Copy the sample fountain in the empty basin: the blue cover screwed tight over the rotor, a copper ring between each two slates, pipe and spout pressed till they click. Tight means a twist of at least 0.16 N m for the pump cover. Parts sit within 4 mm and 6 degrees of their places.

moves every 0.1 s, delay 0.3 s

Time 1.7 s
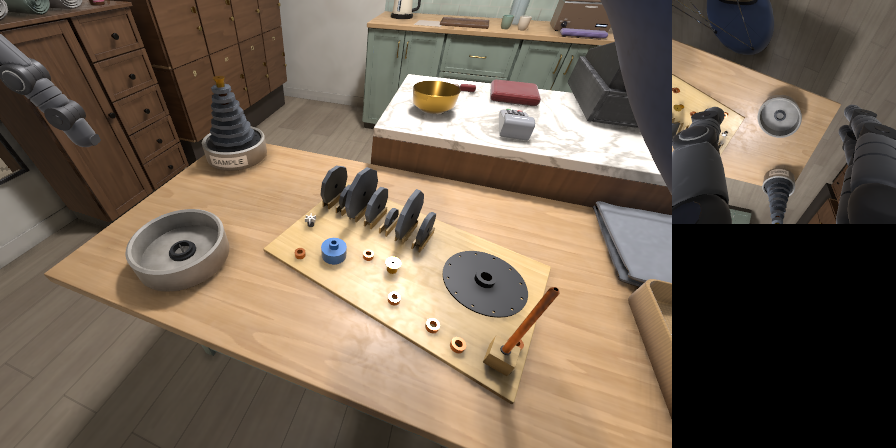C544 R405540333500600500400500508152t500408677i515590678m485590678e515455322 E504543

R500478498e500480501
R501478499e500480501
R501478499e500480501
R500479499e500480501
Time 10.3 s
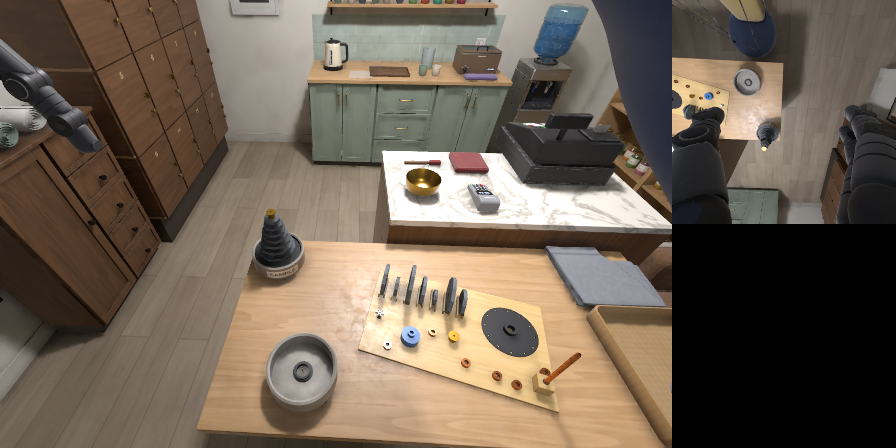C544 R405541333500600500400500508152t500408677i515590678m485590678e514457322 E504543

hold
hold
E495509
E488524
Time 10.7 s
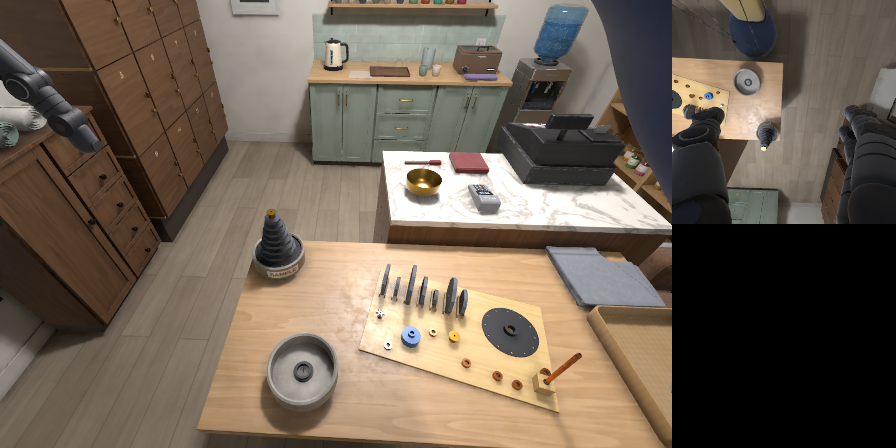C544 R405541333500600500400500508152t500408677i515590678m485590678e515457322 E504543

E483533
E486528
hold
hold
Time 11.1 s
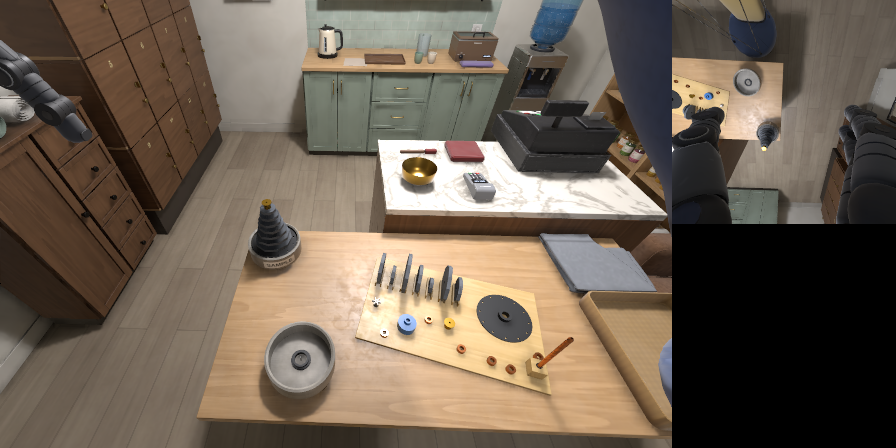C548 R402540330500600500400500504152t500408677i515590678m485590678e512456323 E502547

hold
hold
hold
hold
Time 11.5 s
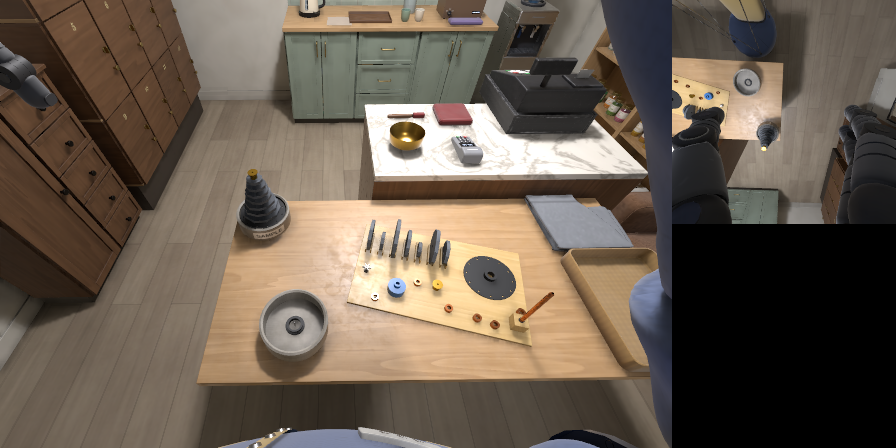C551 R399539328500600500400500501152t500408677i515590678m485590678e509455324 E500550

R504495500500498500500e506491493
R511492501500495500500e514482486
R522500504500490500500e527477486
R534514507500485500500e537478490
R545524512500481501500e546487503
R551529515500478501500
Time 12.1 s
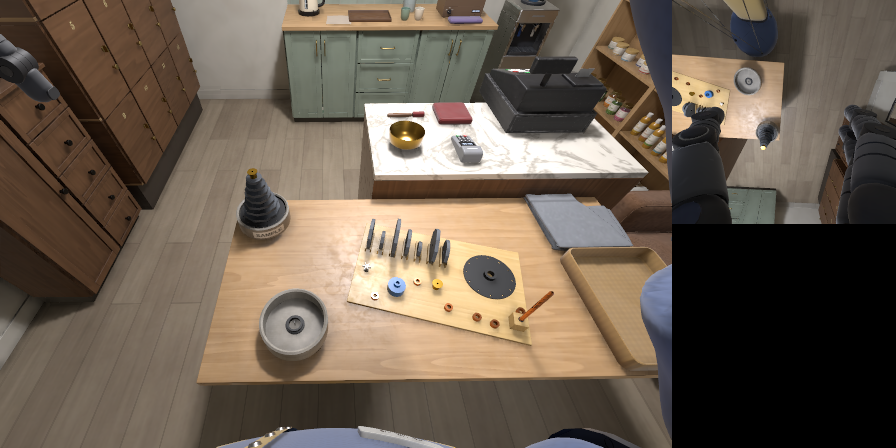C551 R402538329501600500400501496152t500408677i515590678m485590678e515448319 E500550

R553531516500476501500
R552531515500476500500
R551530513500476500500
R550530512500476499500e544512520
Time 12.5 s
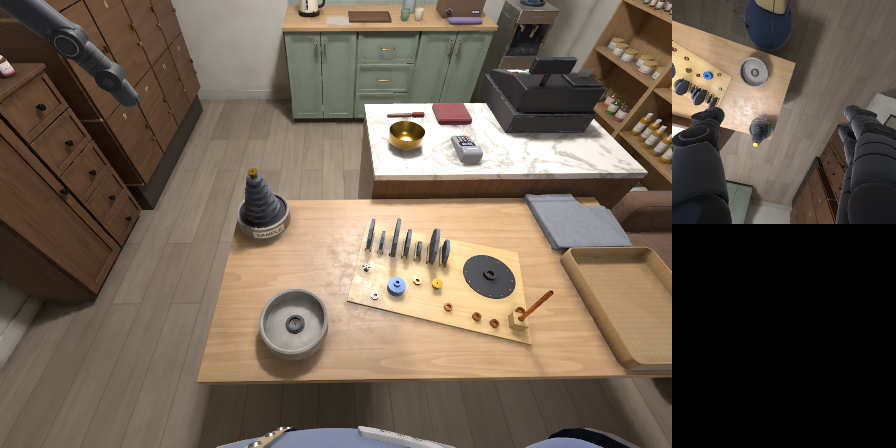C551 R420549335500600500405500467152t500408677i515590678m485590678e534446324 E500550

R549530512500477499500e542512517
R550531514500477499500e542511512
R550531515500476499500e541509508
R550531514500476499500e541510507
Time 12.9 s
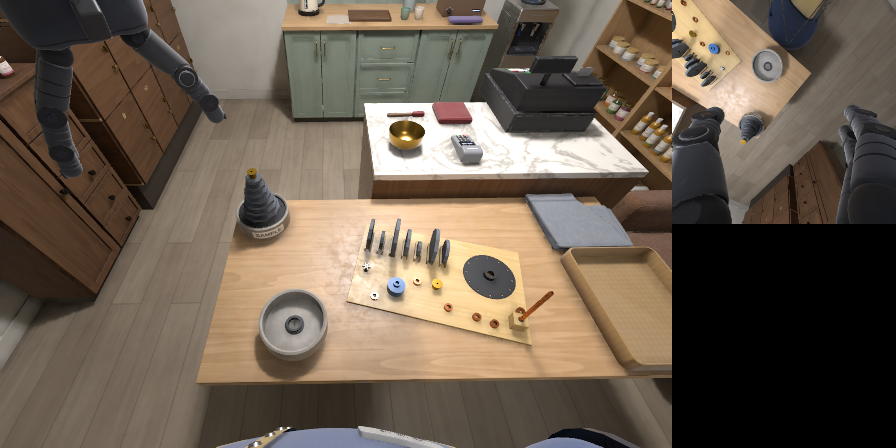C551 R442562340500600500423500436152t500408677i515590678m485590678e553450331 E500550

R549531514500477500500e541511506
R549531514500477500500e540512505
R550530514501476499500e540512504
R550530514501476499500e539513504
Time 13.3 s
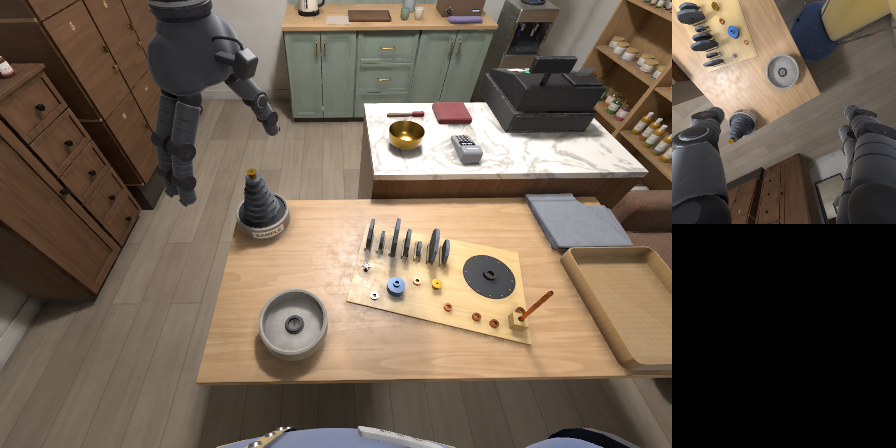C551 R464576346500600499450499413152t500408677i515590678m485590678e571454334 E500550

R550530514501477499500e539514503
R550531514500477500500e539515501
R549531514500476500500
R550531514501476499500
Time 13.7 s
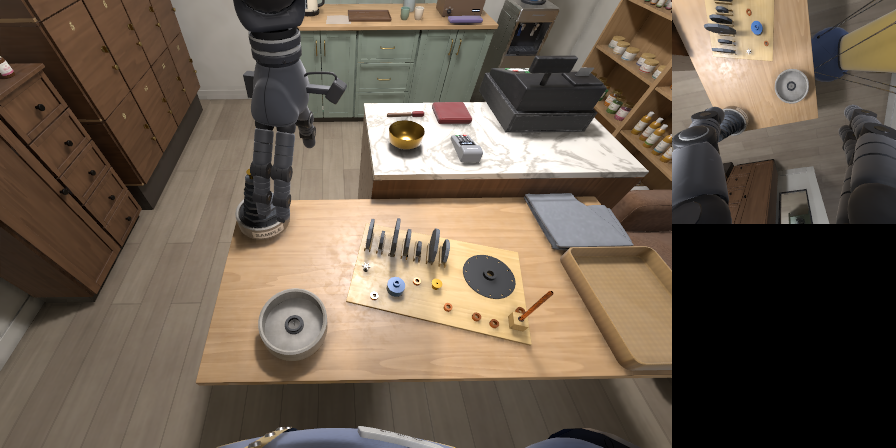C551 R486589353500600500483500401152t500408677i515590678m485590678e588460335 E500550

R550530514501476499500
R550530514501477499500e537518498
R550531514501476499500
R549530514501476499500e546534501
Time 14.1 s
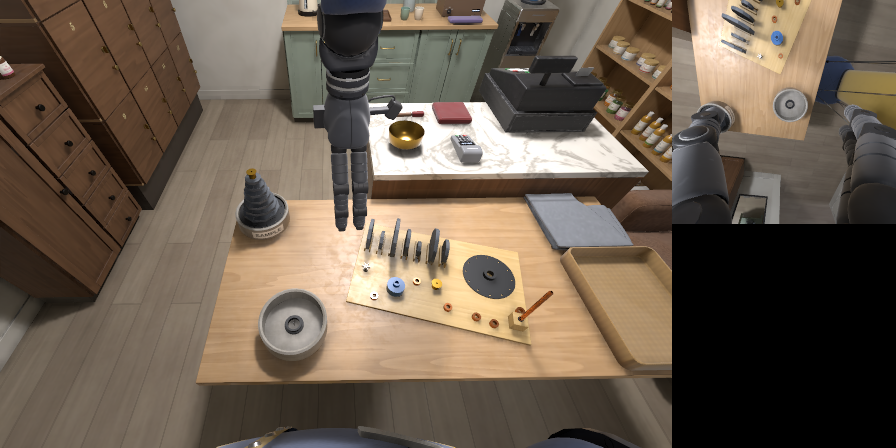C551 R507603359500600499518500402152t500408677i515590678m485590678e604467335 E500550

R550530514501476500500e553548502
R551531515501477500500e553551499
R551531515501477499500e548547496
R550531514501477499500e544544492
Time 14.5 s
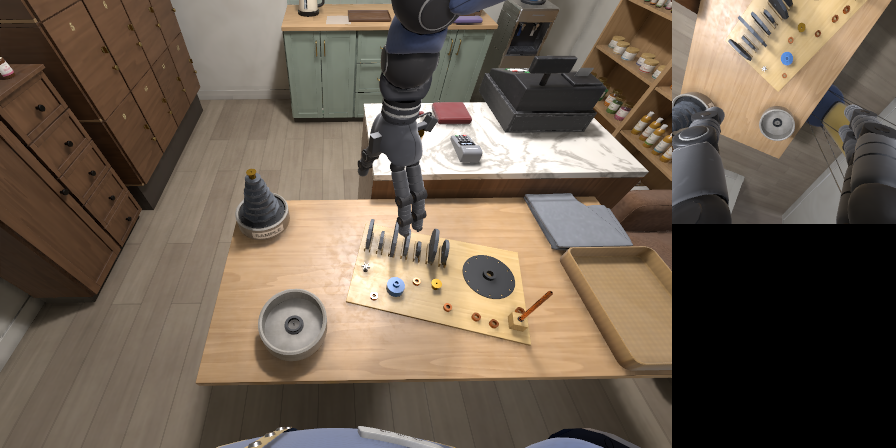C551 R529617365500600499552500414152t500408677i515590678m485590678e623481334 E500550

R549530514501476499500e544547489
R549530514501476499500e541542486
R546528513501478499500e537540485
R542525512501481499500e532538486
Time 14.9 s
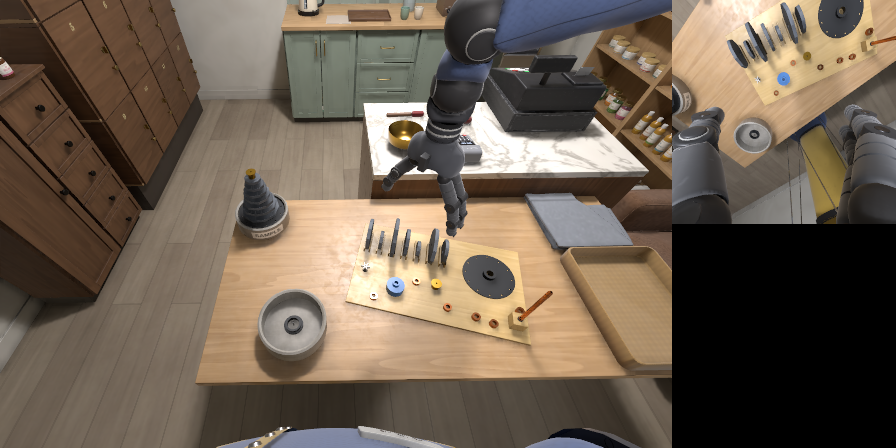C551 R550630371499600499578500437152t500408677i515590678m485590678e642500330 E500550

R533522510501484499500e523530489
R524519507501488499500
R512516504501494499500
R504511501501498499500
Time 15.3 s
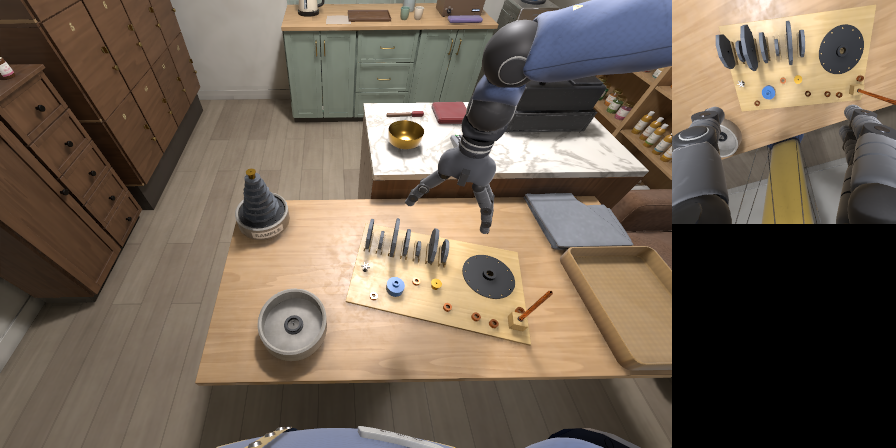C551 R569643377499600499593500464152t500408677i515590678m485590678e655514324 E500550

R500505500
R499501499501500500500
hold
hold
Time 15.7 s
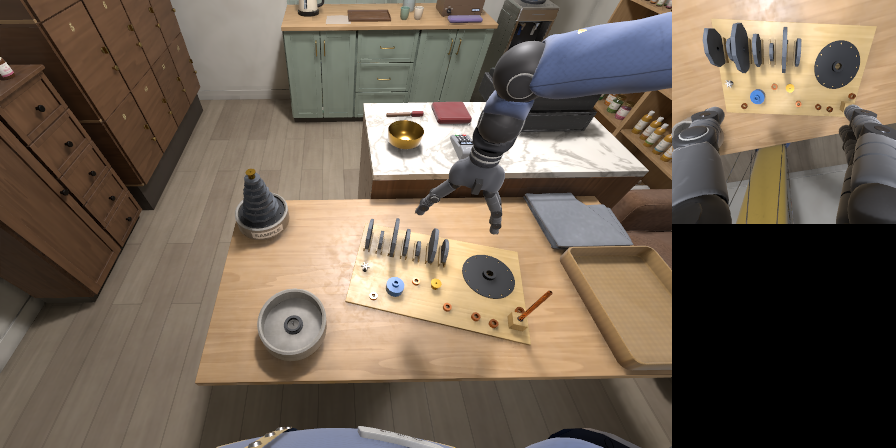C551 R575649379500600499596500472152t500408677i515590678m485590678e656518324 E500550

hold
hold
R497497499
R496497499
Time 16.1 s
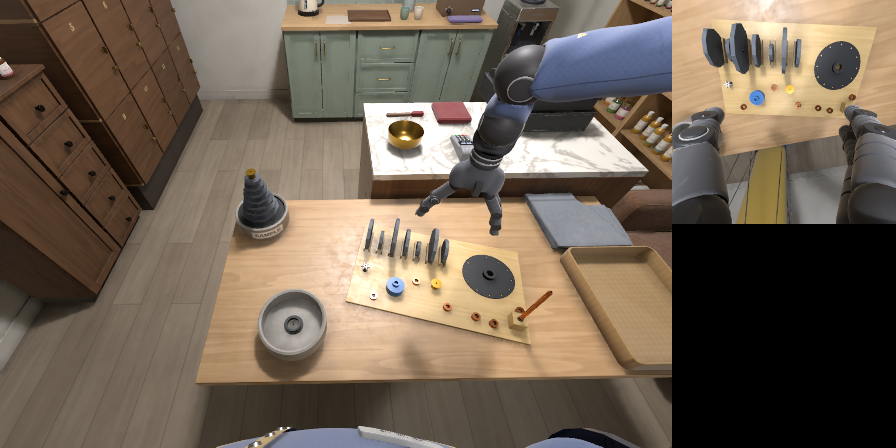C551 R575649379500600500596500472152t500408677i515590678m485590678e656518324 E500550

hold
R498498498
hold
hold
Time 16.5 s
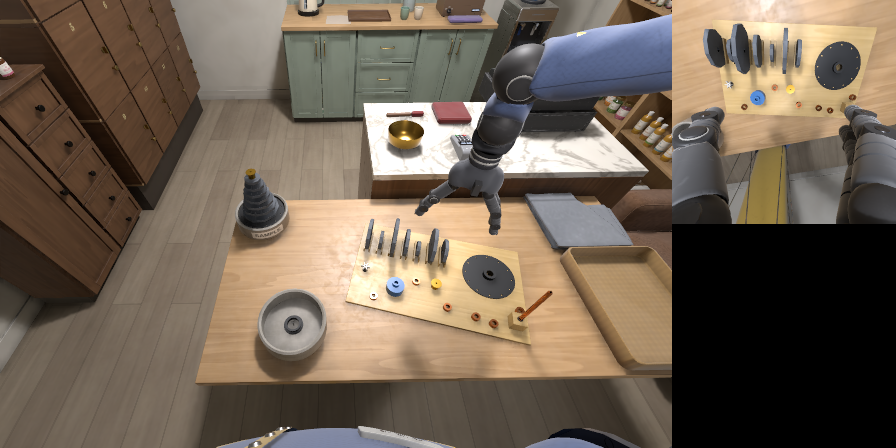C551 R574649379500600500596500472152t500408677i515590678m485590678e656518324 E500550

R495493500500498500500t500505500i500495500m500495500
R488488501500497500500t500512500i500488500m500488500
R477492504500494500500m500489500
R469502505500491499500t500510499i500489499m500489499e477497523
R465507507500489499500t500507500i500489500m500489500e474499526
